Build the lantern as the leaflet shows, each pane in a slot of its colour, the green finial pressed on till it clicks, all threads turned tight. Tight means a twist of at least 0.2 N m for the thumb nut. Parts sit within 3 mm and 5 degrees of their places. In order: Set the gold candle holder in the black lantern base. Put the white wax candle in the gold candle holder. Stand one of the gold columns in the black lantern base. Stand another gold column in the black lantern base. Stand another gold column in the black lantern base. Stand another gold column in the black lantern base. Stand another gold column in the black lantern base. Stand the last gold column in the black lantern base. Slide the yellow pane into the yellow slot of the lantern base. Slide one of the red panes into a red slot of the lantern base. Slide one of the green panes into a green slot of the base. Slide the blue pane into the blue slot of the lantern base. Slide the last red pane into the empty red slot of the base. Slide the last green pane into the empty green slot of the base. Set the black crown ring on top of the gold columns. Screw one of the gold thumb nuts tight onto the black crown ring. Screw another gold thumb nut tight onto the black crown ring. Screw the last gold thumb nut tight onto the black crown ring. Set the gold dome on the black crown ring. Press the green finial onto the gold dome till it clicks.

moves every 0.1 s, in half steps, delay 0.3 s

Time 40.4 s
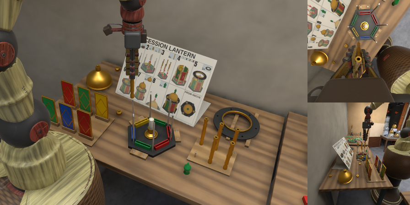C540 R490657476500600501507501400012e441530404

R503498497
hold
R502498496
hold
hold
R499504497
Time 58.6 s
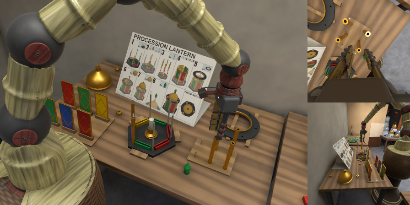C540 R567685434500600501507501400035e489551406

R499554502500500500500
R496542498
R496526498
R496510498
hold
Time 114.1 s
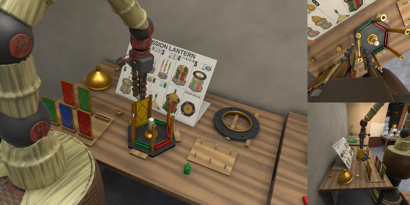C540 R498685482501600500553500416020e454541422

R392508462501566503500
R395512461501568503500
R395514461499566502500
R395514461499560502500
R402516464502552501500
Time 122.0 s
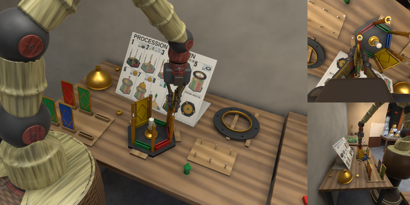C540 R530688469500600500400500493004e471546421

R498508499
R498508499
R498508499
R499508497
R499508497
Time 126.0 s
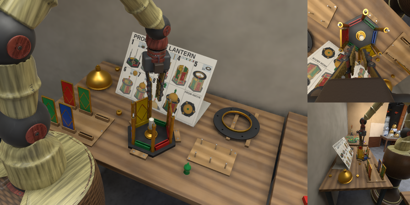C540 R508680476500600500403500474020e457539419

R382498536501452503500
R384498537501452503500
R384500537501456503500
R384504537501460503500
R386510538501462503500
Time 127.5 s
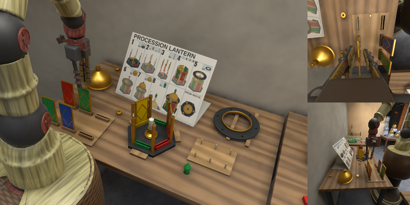C540 R438686500500600500456500410028e431540429

R503546499495498502500
R502534496
R501516494
hold
hold
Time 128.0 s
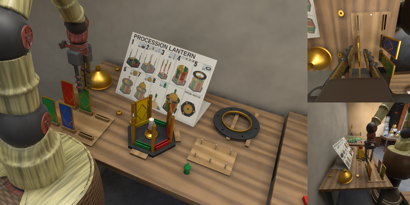C540 R438693501498600497457496410028e432544436

R501496498502500501472
hold
R501498498500500500500
hold
R499496497
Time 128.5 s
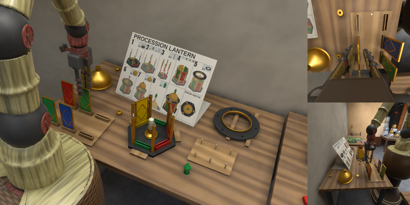C540 R438696501498600497457497410028e432545437

hold
hold
hold
hold
hold
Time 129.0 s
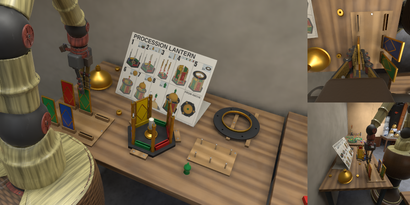C540 R438696501498600497457497410006e432545437

hold
hold
hold
hold
hold
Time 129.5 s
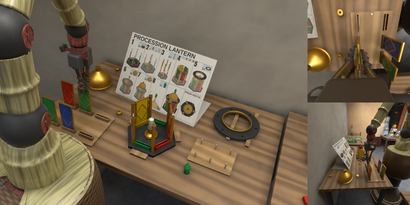C540 R438696501498600497457497410005e432545437

hold
R502496496
hold
R502496496
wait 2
R501474498
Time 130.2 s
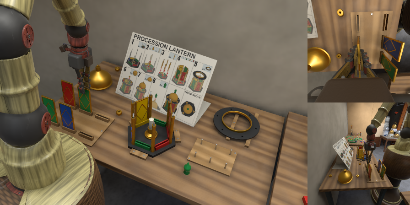C540 R438696501498600497457497410004e432545437

R505448498
R520420496
R541406492
R566406491
R587418487500500500500
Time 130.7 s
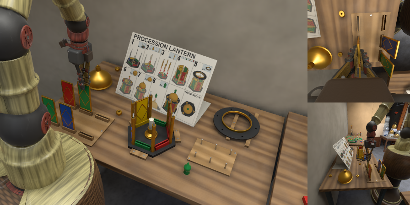C540 R439689500498600497457497410004e432543434

R602428485
R608436481501500498500
R610442480
R612446481
R615450480
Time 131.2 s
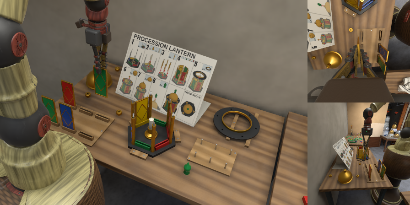C540 R460667497497600498457497410004e437535420

R617452481502502496500
R617454481
R617456479
R619472480
R617498481501500498500
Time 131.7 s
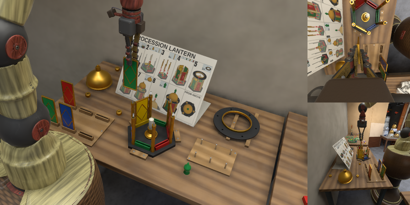C540 R491653493498600500456499410004e444532415

R588546485
R553590489
R523616493
R504618495
R496604494
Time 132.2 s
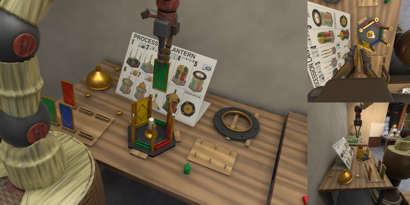C540 R517652489498600500456499410004e456536418

R493582492
R495558491
R497540492
R498520495
R497506497
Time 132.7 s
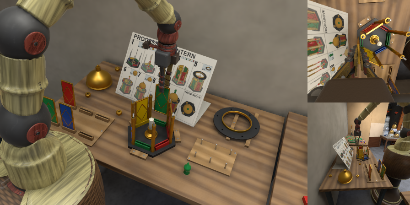C540 R520681488499600500456499410004e466545427

hold
hold
hold
R498498495501500498500
R496500489501498498500
R494500489
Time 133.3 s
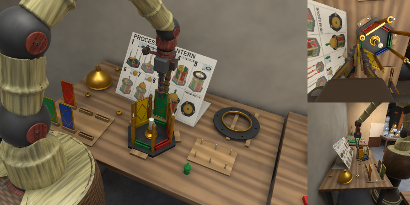C540 R519687487499600500456500410004e467547429

R494502489
R494502489
R496502489
R497502492
R498506495
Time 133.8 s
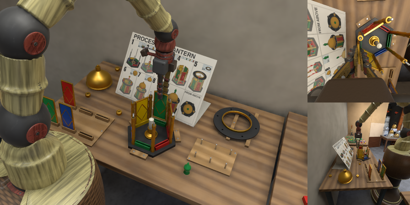C540 R518688485500600501457501410004e467547428

R499508497
R499508497
R499506497
R499508497
R499508497
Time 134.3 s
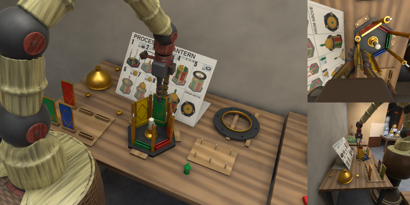C540 R518690484500600501457500410004e467547428

R499508497
R499508497
R499508497
R499508497
R499508497
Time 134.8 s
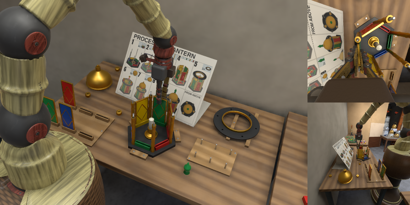C540 R518693484500600501457501410004e468549429

R499498497
hold
hold
hold
hold
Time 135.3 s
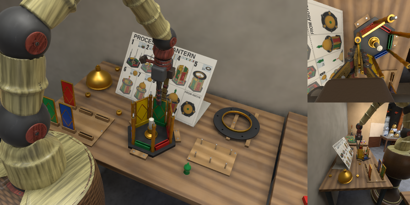C540 R518694484500600501457501410004e469550430

hold
R499498497500500500510
R499498497500500500507
hold
hold
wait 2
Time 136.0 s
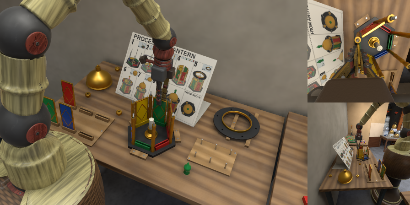C540 R518694484500600501457501410004e468549430

hold
hold
R499496497500500500507
hold
hold
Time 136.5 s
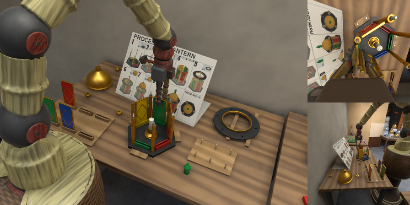C540 R518695484500600501457501410013e468549430

R501496498
hold
hold
hold
hold
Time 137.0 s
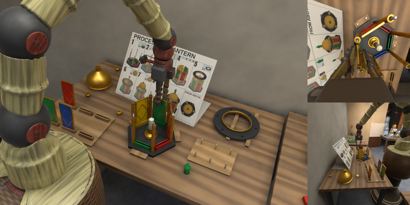C540 R518694484500600501457500410020e468549430

hold
R499466497
R495436497500500500508
R476416495
R448422489
